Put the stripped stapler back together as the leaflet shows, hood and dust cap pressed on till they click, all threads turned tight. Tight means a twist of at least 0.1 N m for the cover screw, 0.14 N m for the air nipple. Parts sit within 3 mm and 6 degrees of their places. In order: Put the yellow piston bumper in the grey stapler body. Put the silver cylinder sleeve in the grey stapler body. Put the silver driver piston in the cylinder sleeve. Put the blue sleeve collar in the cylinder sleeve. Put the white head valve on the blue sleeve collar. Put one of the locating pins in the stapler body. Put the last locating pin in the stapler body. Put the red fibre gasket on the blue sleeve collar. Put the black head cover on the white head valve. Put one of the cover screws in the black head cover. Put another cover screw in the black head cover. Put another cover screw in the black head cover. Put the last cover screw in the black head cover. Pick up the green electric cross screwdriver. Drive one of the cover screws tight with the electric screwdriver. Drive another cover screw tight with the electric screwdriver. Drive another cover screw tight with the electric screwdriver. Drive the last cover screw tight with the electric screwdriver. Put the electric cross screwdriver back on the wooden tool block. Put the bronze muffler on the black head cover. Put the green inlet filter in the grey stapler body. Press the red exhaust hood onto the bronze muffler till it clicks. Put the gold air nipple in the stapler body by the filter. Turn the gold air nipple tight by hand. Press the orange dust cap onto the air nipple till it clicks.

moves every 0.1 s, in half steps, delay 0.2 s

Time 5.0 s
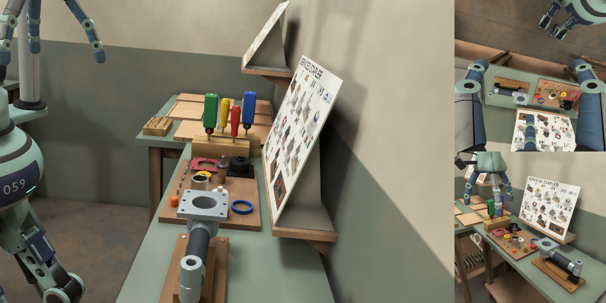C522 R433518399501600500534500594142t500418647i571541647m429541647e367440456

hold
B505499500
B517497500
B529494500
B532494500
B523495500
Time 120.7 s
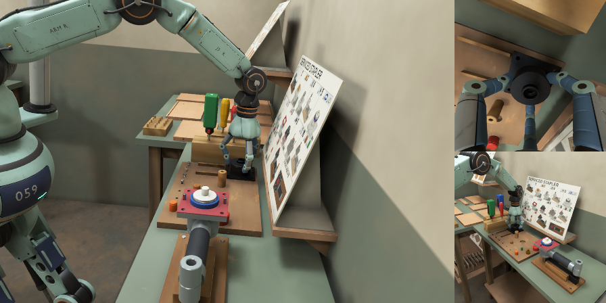C522 R525601490499600500597501475060t500462646i533519646m467519646e453494468

R486422446
R481432429
R479440416
R478448409
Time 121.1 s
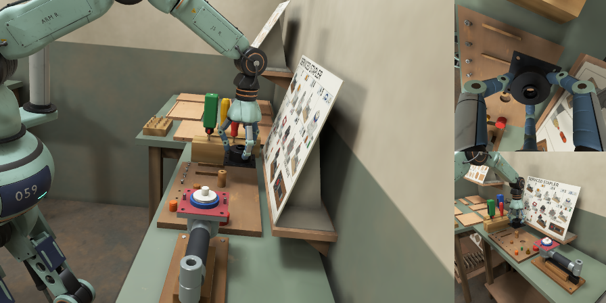C522 R523586481500600500597500475060t500462646i533519646m467519646e449484464

R476456408
R476460408
R476464405
R476468405
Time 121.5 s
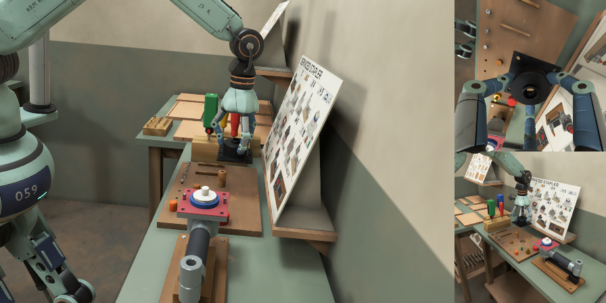C522 R518575461500600501597500475060t500462646i533519646m467519646e442473454

R476470402
R475472404
R475476404
R475478401
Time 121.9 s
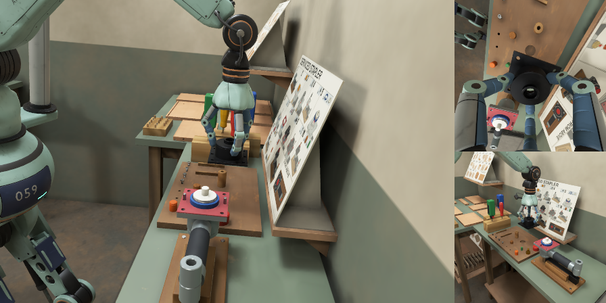C522 R512568440500600501597500475060t500462646i533519646m467519646e435466444

R475482401500500503500
R475482401
R475488401
R476494402
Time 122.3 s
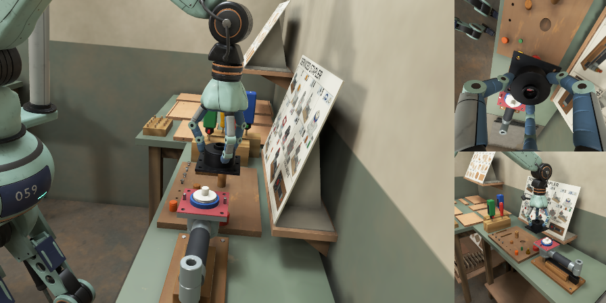C522 R507564418499600501597501476060t500462646i533519646m467519646e431463436

R482502422
R488512448
R493526473
R499532493
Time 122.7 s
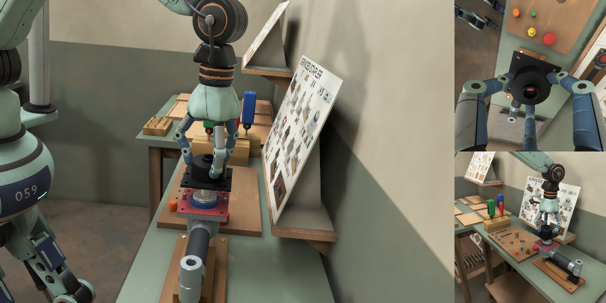C522 R502564399499600501597501476060t500462646i533519646m467519646e429464428

R500522500
hold
hold
hold
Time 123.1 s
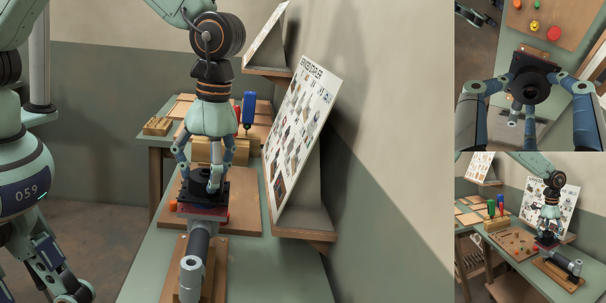C522 R502569397499600500597501476060t500462646i533519646m467519646e431466426

hold
R500500500
R499504501
R499506501
R500506500
